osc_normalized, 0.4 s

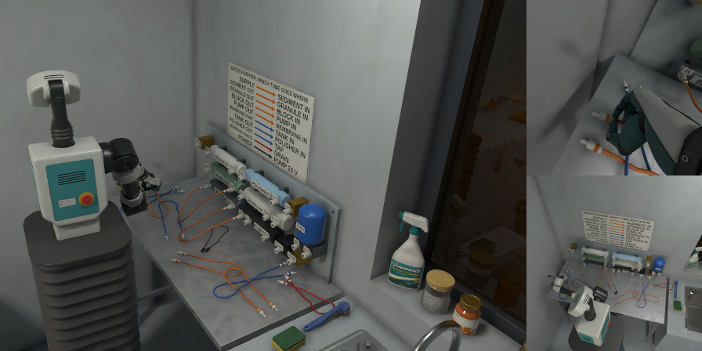R 548 -430 840, 29 1 -96, 4 -100 0, 0, tips 18 36 106, 19 53 108, 7 43 66, -10 40 59, -21 40 53. Base. Camera -1529 145 1970, 78 -45 -44, -49 -87 5

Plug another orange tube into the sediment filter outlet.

[-0.003, 0.004, 0.071, 0.000, 0.000, 0.000, 0.99, -0.003, 0.006, -0.004, 0.000, 0.000, 0.000, 0.000, 0.007, -0.018, -0.006, 0.007, -0.012, -0.004, 0.011, -0.014, 0.000, 0.000, 0.000]
